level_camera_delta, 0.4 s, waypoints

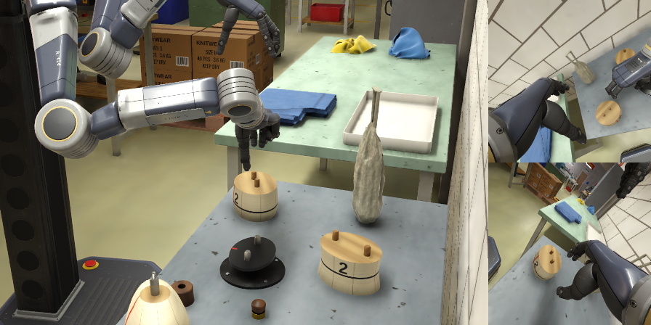R 18 471 1165, 6 97 22, 28 -23 93, 68, tips 15 5 124, 23 89 125, 6 88 125, -10 40 66, -21 39 60. L 5 289 1309, 0 100 0, -99 0 15, 96, tips 15 12 123, 21 -106 124, 4 -106 125, -13 -107 122, -28 -104 102. Base. Camera 659, 0 39 92, 100 0 0

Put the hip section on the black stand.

R516582567509449499501t500499500i500500500m500500500r500500500l500500500 L500500500
